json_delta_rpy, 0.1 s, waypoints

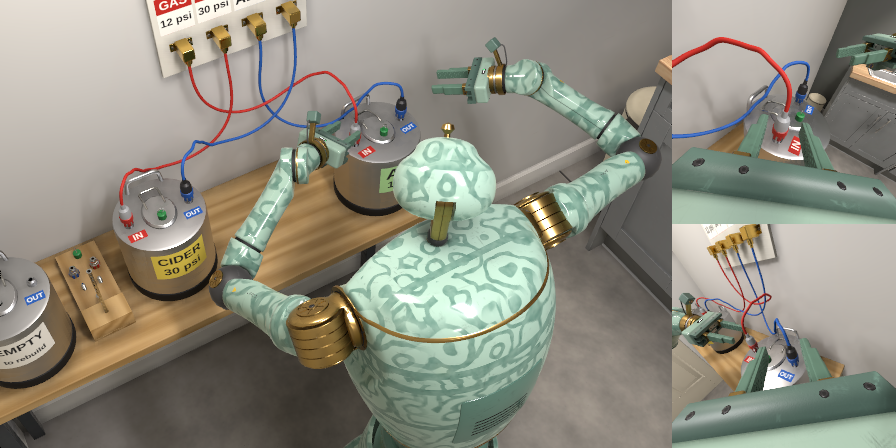R 560 -336 349, 70 65 -30, 68 -73 -2, 44. L 586 -100 282, 41 -86 -31, -90 -43 0, 44. Base. Camera -499 567 1591, 52 -31 -79, -50 -86 1

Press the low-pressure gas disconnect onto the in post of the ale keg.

{"right": {"position": {"x": -0.1, "y": 0.3, "z": -0.1}, "rotation": {"roll": -0.2, "pitch": 0.0, "yaw": -0.2}}, "left": {"position": {"x": -20.0, "y": 42.9, "z": 27.7}, "rotation": {"roll": 0.3, "pitch": -0.2, "yaw": -0.2}}, "base": {"forward": -0.5, "left": -0.4, "turn_left": -0.1}}
